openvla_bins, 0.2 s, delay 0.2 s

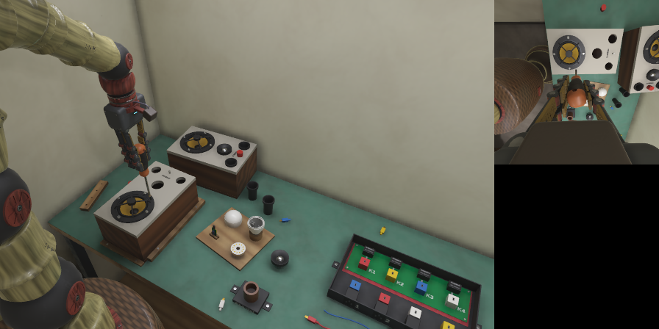R -285 -17 988, 3 75 66, 47 -59 66, 31. Base. Camera 954, 0 -76 -65

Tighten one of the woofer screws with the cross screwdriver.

125 134 127 128 64 72 1 128 128 128
